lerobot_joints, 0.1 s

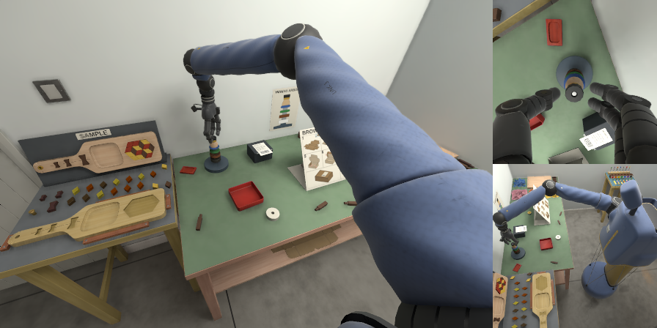R joints 107 11 -120 56 -76 28 162, 1001 -115 199, 0 0 -100, 89 -46 0, 51, tips 0 -38 176, 15 36 178, -15 36 178. Torso joints 693. Base. Head -17 39. Camera 141 -29 700, 74 -23 -63, -30 -95 0
{"j1.pos": 106.7, "j2.pos": 11.0, "j3.pos": -120.4, "j4.pos": 56.2, "j5.pos": -76.3, "j6.pos": 28.1, "j7.pos": 161.6, "grip.pos": 33, "thumb_x.pos": 0.0, "thumb_y.pos": -37.6, "thumb_z.pos": 176.1, "index_x.pos": 15.2, "index_y.pos": 35.6, "index_z.pos": 177.6, "middle_x.pos": -15.2, "middle_y.pos": 35.6, "middle_z.pos": 177.6, "t1.pos": 693.3, "forward.pos": 0.0, "left.pos": 0.0, "turn_left.pos": 0.0, "pan.pos": -17.3, "tilt.pos": 38.9}

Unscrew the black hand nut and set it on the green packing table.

{"j1.pos": 106.5, "j2.pos": 11.2, "j3.pos": -120.2, "j4.pos": 56.7, "j5.pos": -76.1, "j6.pos": 27.7, "j7.pos": 161.9, "grip.pos": 29, "thumb_x.pos": 0.0, "thumb_y.pos": -34.1, "thumb_z.pos": 176.1, "index_x.pos": 15.2, "index_y.pos": 32.1, "index_z.pos": 177.6, "middle_x.pos": -15.2, "middle_y.pos": 32.1, "middle_z.pos": 177.6, "t1.pos": 693.4, "forward.pos": 0.0, "left.pos": 0.0, "turn_left.pos": 0.0, "pan.pos": -17.3, "tilt.pos": 38.8}
